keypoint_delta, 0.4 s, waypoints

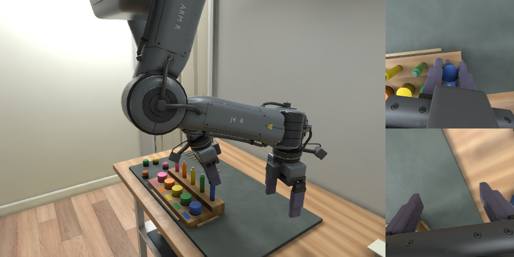R 234 401 581, 2 100 1, 29 0 -96, 94. L 61 399 692, 31 95 10, 28 0 -96, 26. Base. Camera 527, 0 32 95, 100 1 0

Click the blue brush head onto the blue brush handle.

R500500500 L498509502492501525506501476 B500500500
